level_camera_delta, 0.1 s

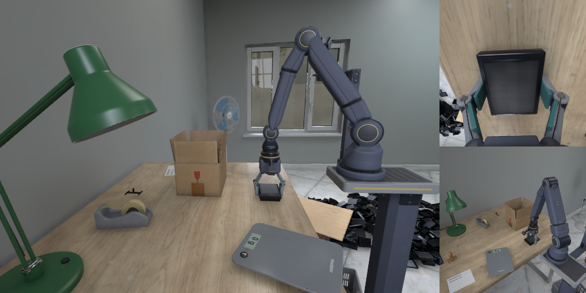R 171 371 768, 0 100 0, -99 0 11, 75. Camera 1261, -1 24 97, 100 3 0

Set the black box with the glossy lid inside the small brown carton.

R500496500500500500494
